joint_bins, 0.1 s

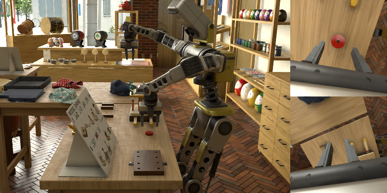R joints 128 70 -110 102 -84 115 -42, 377 -416 328, -9 -24 -97, -94 34 0, 30. L joints 98 49 -125 113 -86 50 137, 373 164 63, -5 -26 -97, -98 18 0, 66. Torso joints 435. Base. Camera 769 1826 640, -21 -95 -24, -98 21 2

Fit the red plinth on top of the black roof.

128 128 128 128 128 128 128 70 123 125 127 125 124 124 130 153 128 128 128 128
